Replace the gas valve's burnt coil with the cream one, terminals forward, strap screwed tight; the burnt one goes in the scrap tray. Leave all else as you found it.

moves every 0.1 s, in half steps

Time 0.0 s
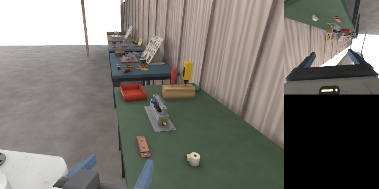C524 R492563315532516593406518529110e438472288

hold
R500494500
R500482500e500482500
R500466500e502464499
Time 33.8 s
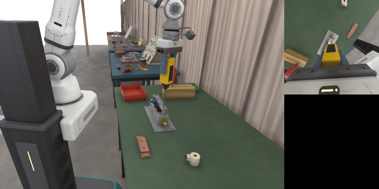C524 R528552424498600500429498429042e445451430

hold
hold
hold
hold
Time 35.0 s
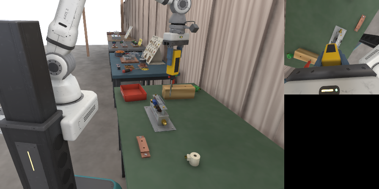C524 R537547443498600501420499440042e450453435

R556496603500524497500
R554496604500524497500
R557496605502524499500
R557496605502524499500
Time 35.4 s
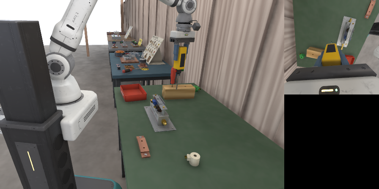C524 R548546464499600501411499454042e460458442

R556500603502524499500
R556504603500524497500
R554512601499524498500
R553518600500524500500
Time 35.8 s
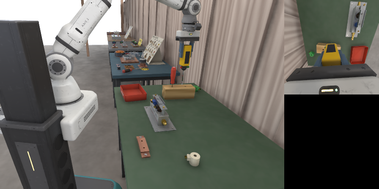C524 R559548486499600501405499470042e472468452

R553528600502522499500
R551532594502522499500
R542530578502518499500
R530522558502514499500
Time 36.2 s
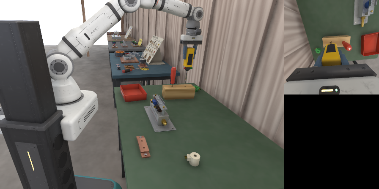C524 R569555504499600501401499484042e484482463

R516512528
R504502509
hold
hold
hold
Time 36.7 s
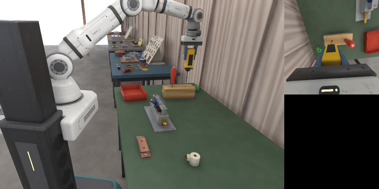C524 R570556506499600502401500486042e486486466

R497500500
R496506501
R496522501
R498536501
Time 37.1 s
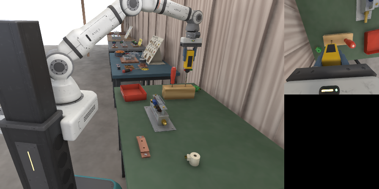C524 R569559506499600502401500486042e486486466

R500550500
R500556500
R498556501
R498550501
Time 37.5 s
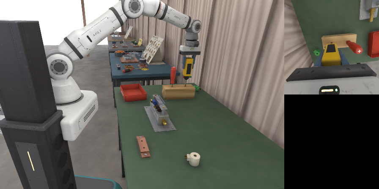C524 R569570506499600502401500486042e487488466

R500536500
R500522500500500500524
R500508500
hold
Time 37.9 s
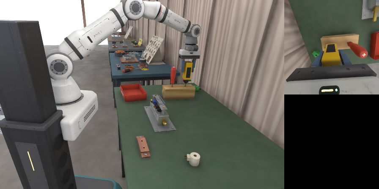C524 R569575506500600501401500486056e488490467

R499502498
hold
R500500500
hold
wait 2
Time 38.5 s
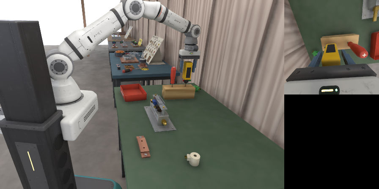C524 R569575506499600501401500486066e488490467

R500484500
R500466500
R499436498
R496418498
